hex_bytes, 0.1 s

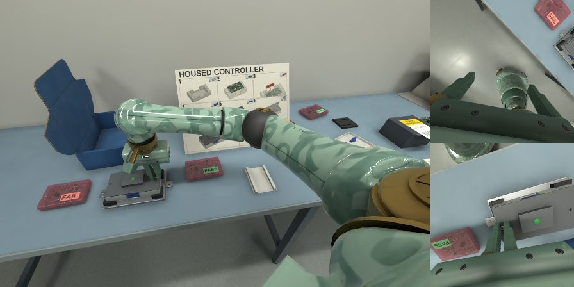R -180 441 352, 0 100 0, -99 1 -13, 8. L -416 253 46, 0 100 0, 78 0 63, 110. Base. Head -39 41. Camera 495, 0 66 75, 100 0 0

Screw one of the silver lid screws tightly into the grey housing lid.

8007F8801802802AD7FFF800800800800800800000800800800800800
